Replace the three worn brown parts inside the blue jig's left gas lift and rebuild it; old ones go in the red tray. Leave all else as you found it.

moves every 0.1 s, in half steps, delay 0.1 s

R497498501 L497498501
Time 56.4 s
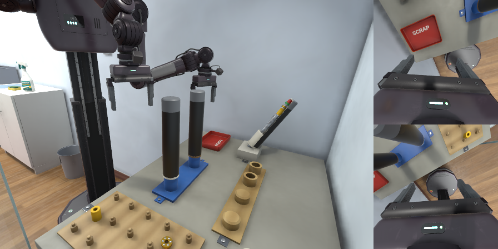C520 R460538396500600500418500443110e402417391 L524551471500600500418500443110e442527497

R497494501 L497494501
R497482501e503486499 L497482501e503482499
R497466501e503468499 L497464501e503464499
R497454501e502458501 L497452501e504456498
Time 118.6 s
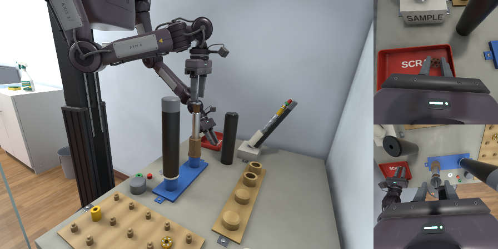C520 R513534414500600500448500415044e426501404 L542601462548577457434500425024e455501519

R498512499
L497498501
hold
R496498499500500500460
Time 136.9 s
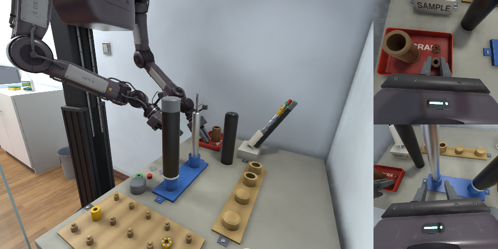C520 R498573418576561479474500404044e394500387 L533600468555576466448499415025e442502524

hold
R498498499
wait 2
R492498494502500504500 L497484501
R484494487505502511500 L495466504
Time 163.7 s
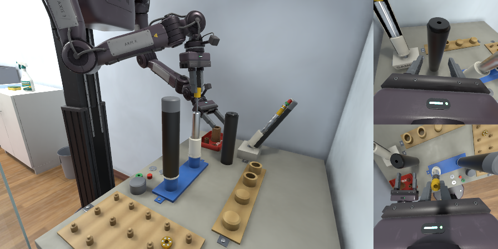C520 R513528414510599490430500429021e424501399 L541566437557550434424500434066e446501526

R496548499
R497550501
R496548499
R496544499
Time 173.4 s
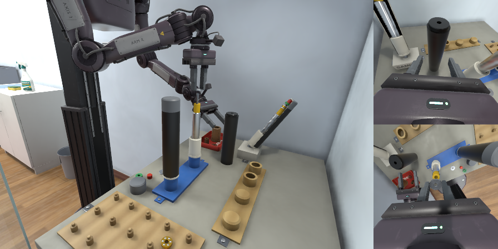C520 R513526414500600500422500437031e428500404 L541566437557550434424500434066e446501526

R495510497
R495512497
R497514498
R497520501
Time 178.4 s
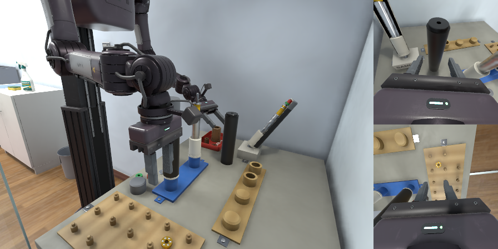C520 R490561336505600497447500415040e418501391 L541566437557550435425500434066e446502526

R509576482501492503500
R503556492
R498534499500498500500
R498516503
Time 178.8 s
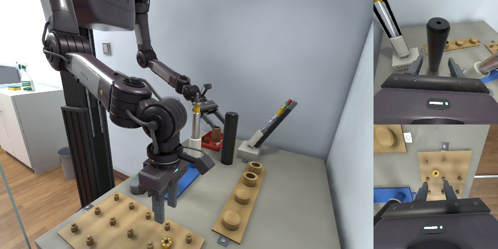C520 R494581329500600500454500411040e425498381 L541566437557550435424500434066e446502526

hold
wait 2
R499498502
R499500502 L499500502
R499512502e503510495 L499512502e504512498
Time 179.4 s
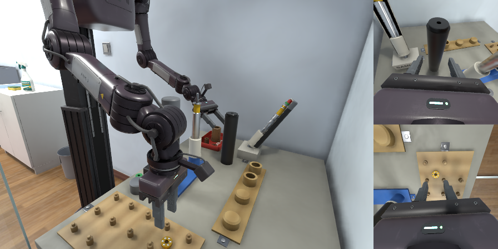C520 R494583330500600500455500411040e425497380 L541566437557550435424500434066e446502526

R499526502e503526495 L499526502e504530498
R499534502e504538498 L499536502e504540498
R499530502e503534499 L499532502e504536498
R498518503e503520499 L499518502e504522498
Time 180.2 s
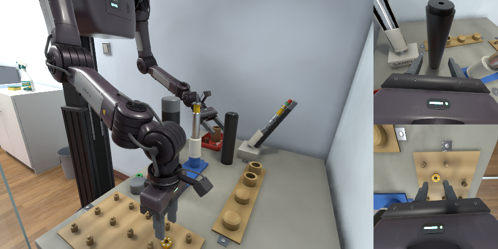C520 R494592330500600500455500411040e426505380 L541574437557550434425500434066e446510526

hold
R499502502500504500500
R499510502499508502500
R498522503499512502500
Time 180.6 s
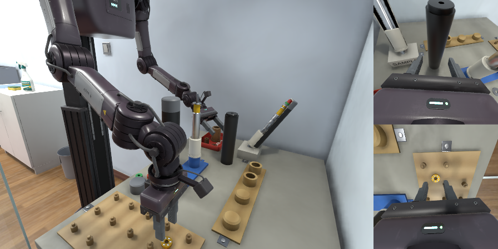C520 R494592330500600500453500412040e426505380 L541574437557550434424500434066e446510526

R497530501498512499500
R499534502498508499500
R499534502
R499526502
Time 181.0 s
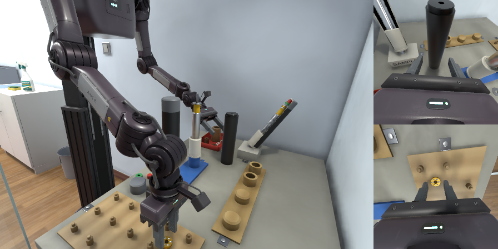C520 R494599330500600500447499415040e429504378 L541574437557550435424500434066e446510526

R499516502
R499506502
hold
hold
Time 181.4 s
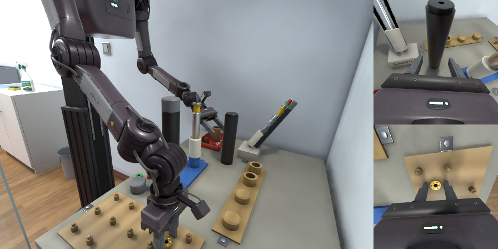C520 R494603329500600499447499415040e432502376 L541574437557550434424500434066e446510526

R496498502500500500460
hold
hold
hold
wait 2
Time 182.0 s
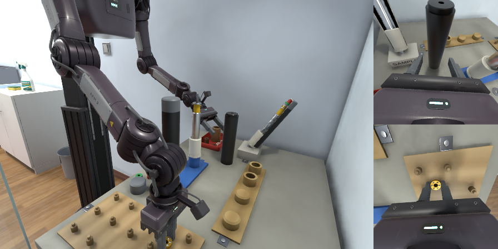C520 R494603330500600500447499415025e431502376 L541574437557550435424500434066e446510526

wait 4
R499496504
R501496506
hold
hold
hold
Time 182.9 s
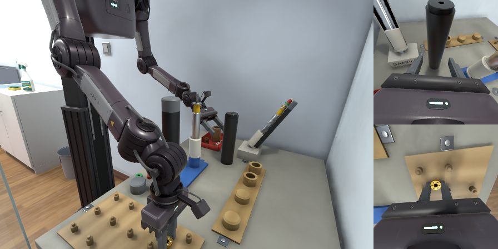C520 R494603330500600500447499415025e431502377 L541574437557550434424500434066e446510526

R499492502 L499494502
R499480502e504480498 L499480502e504482498
R496466502e506462494 L498466503e504466498
R497460501e508454496 L496462502e505460496
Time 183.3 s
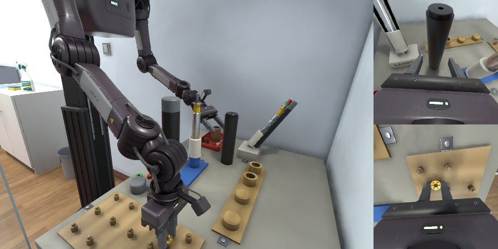C520 R494600330500600500447499415025e431501377 L541571437557550434425500434066e446508526

R496466502e507464497 L496470502e505468496
Re507480497 L499484502e505484496
R499494502 L500494500
hold
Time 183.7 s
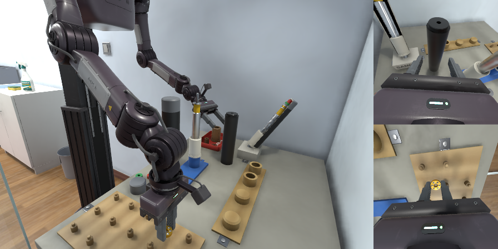C520 R494595330499600500447499415025e431494377 L541566437557550435424500434066e446501526

R499496502
hold
R498496503 L498498503
R498486503501500498500
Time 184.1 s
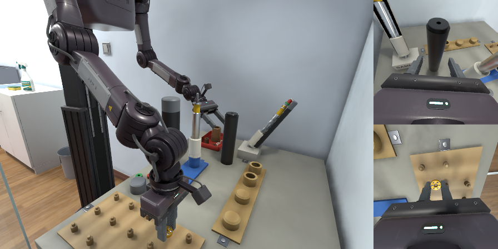C520 R494595330500600500447499415025e431494377 L541566437557550435424500434066e446502526

R498472503
R494450508
R487432516
R465440534
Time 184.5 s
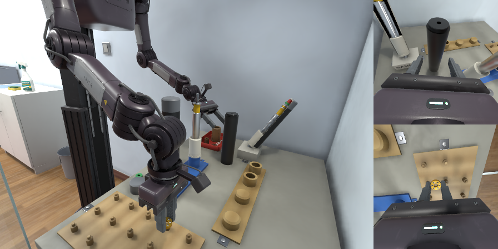C520 R494589330500600500447500415025e427497380 L541566437557550435424500434066e446502526

R442460558502502501500
R428478572502504501500
R424486577500504500500
R424490577500504500500
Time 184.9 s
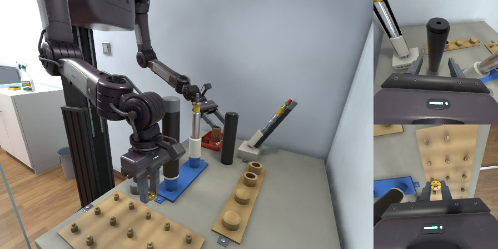C520 R480579343500600500445500416025e412502393 L541566437557550434424500434066e446502526

R424490577
R431486581500502500500
R442482586499504497500
R466472590498504496500
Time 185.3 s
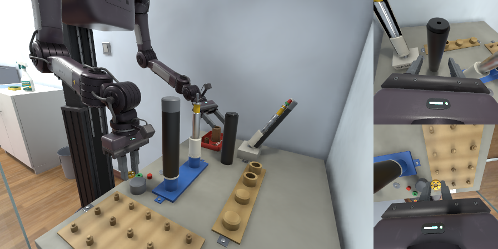C520 R464576361501600500443500418025e394502409 L541566437557550434424500434066e446502526

R489464592496504495500
R511458592494504494500
R525456589494504491500
R529450587494504491500
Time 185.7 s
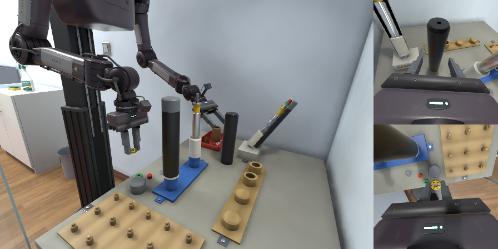C520 R463568381506600496440500420025e377497412 L541566437557550434424500434066e446502526

R531442583494504491500
R533432573496504492500
R534420557496504492500
R535410545496504492500
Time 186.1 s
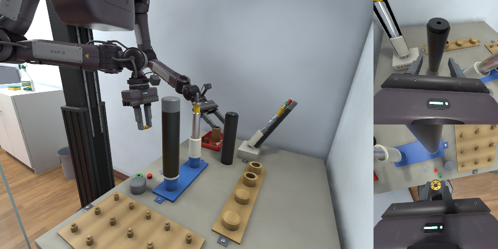C520 R469556396511599491438500422025e373495393 L541566437557550434424500434066e446502526

R534406535496504492500
R540408529496504495500
R549412528498504499500
R565428529503506502500
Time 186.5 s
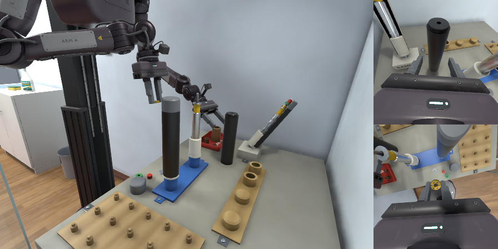C520 R479533405516598487435500424025e385497381 L541566437557550435425500434066e446502526

R580448527507506507500
R593468523509504511500
R596482521513504513500
R589490518514504512500
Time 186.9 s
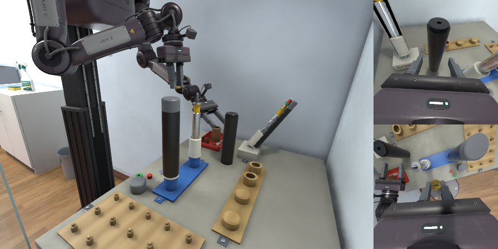C520 R498524411509599492432500427025e409502392 L541566437557550435425500434066e446502526

R574494516512504511500
R547502510507502507500
R523510506505500503500
R506510502
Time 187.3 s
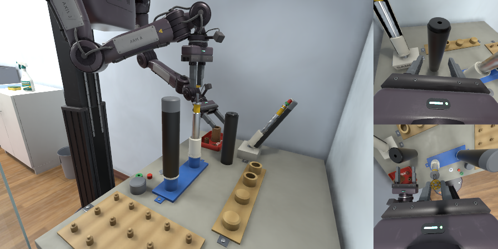C520 R512523415500600500431500428025e428500402 L541566437557550434425500434066e446502526

hold
R497500498
hold
hold
hold
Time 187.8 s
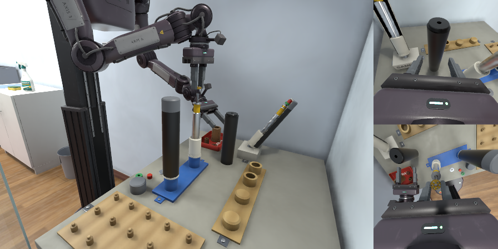C520 R513524415500600500430501428025e428500403 L541566437557550434424500434066e446502526

R497500498
R498500496
hold
hold
R496506499
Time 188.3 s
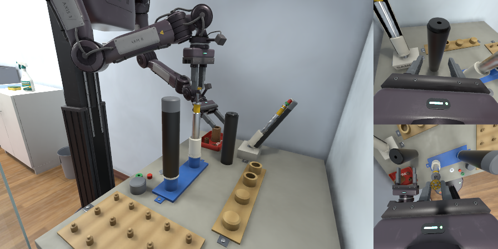C520 R513525414500600500430501428025e428500403 L541566437557550434424500434066e446502526

R496514499
R498518499
R498522499
R498532499
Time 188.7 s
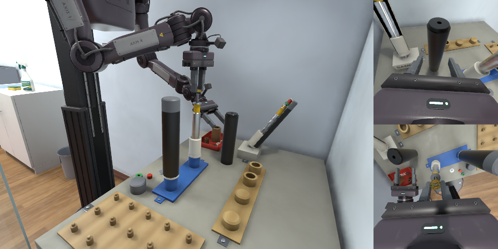C520 R513527414500600500430500428025e427500403 L541566437557550434424500434066e446502526

R498538499
R497534501
R497524501
R497512501
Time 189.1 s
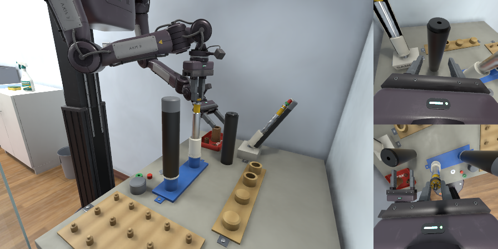C520 R513535414500600500430500428025e425501403 L541566437557550434424500434066e446502526

hold
hold
R498500499500500500515
hold
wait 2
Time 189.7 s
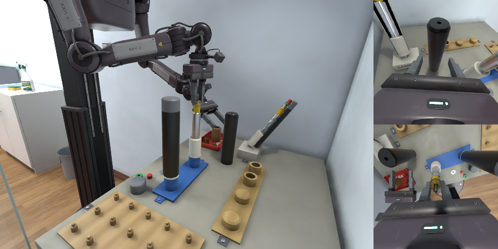C520 R513537414500600500430500428025e425501403 L541566437557550434424500434066e446502526

hold
hold
R496490499
R496476499
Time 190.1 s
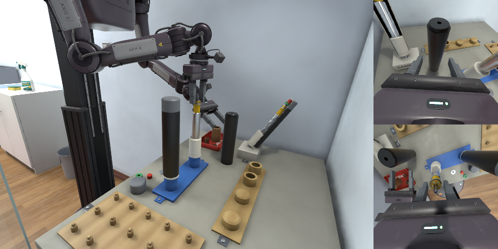C520 R513537414500600500430500428040e425501403 L541566437557550434424500434066e446502526

R498458499
R498440499
R488440499498498499505
R469456496495496497500
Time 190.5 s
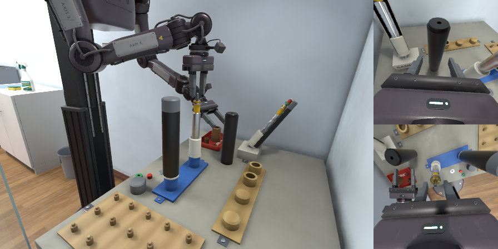C520 R513528414500600500430500428040e427501403 L541566437557550434424500434066e446502526

R445476489493492493500e452510482
R418496482489488488500e415514469
R404510482487484484500
R400518481487482484500
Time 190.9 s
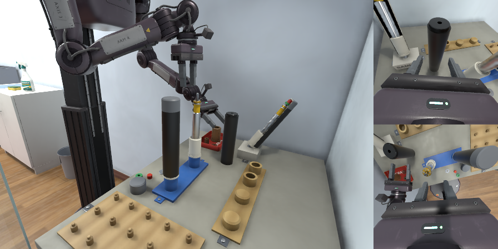C520 R502522412507600495435500424040e416502397 L541566437557550434424500434066e446501526

R413538483491484489500
R438566485496484495500
R466588489501486503500
R487600494504490508500
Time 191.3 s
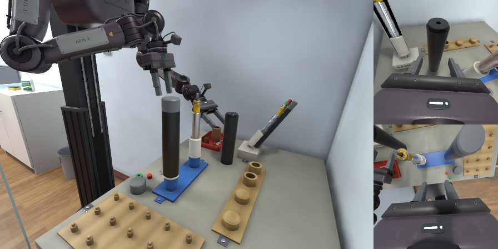C520 R485529408517598489444500417045e391500386 L540566437557550434424500434066e446502526

R498604496506490509500
R501604496505490511500
R499604494505490511500
R499604494506492509500
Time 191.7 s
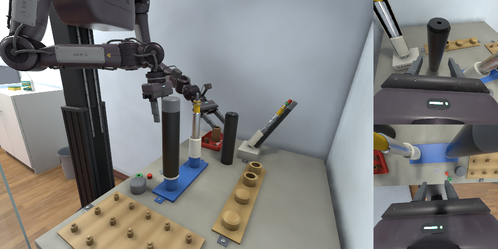C520 R482555406510599494453500412045e387500394 L541566437557550434425500434066e446502526

R499602494506492509500
R502602494505492511500
R501596496504494508500
R499582497502496504500
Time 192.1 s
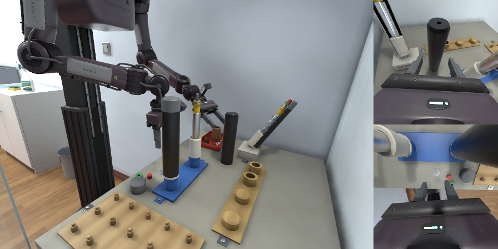C520 R483579405502600499459500409045e393502401 L541566437557550434425500434066e446502526

R498562499
R498540499500498500500
R497520501
R497506501
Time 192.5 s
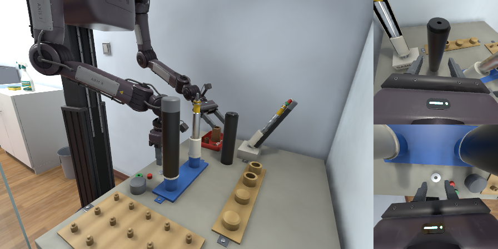C520 R483593405500600500461500408045e399503401 L541566437557550434425500434066e446502526

hold
hold
R498512499
R497526501
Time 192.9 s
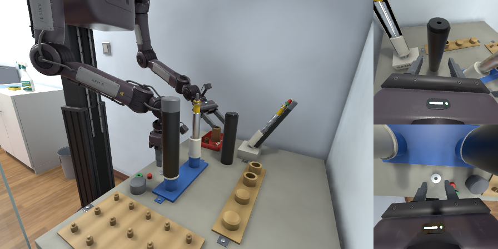C520 R483595405500600500461500408045e400503401 L541566437557550434424500434066e446502526

R497536501
R498540499
R497532501
R499520502
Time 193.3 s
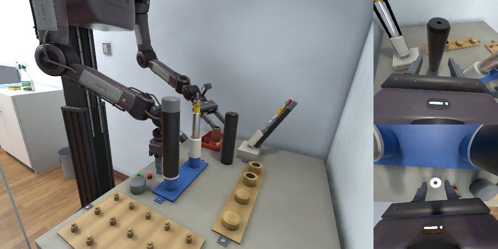C520 R482603404500600500461500408045e403503401 L541566437557550434425500434066e446502526

R497510501
R498502499
hold
R498500499500502500460
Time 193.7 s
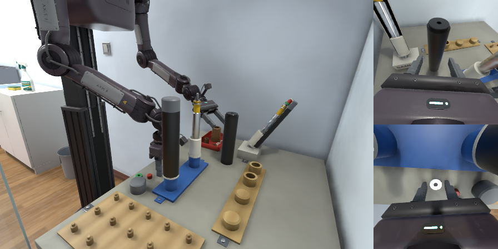C520 R482605405500600500461500408044e405503402 L541566437557550434424500434066e446502526

R498500499500502500460
R498500499500500500460
hold
hold
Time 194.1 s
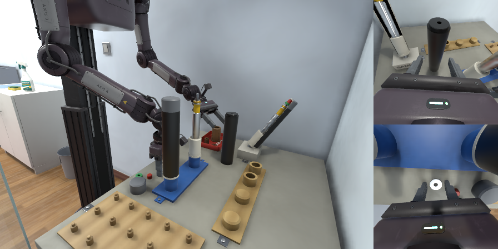C520 R483605405500600500461500408040e405503402 L541566437557550434424500434066e446502526

R497500501500500500467
R499500502
hold
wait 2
R497486501
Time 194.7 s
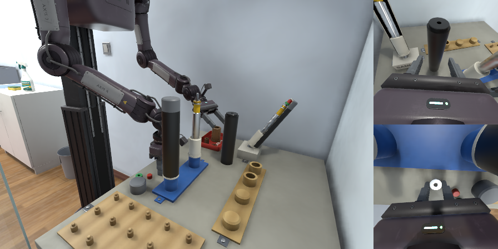C520 R483605405500600500461500408030e405503402 L541566437557550434424500434066e446502526

R497466501
R498438499498500499500
R499416502499500497500
R498402503499502494500
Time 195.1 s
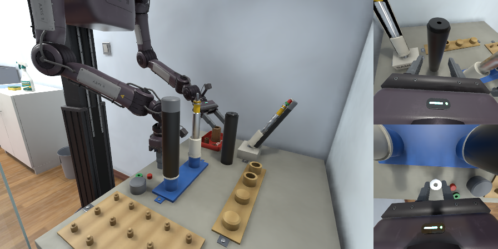C520 R483595405501600500461500408030e401503401 L541566437557550434424500434066e446502526

R496394502496502492500
R497392505494502491500
R496392507496504492500
R497392508497504491500
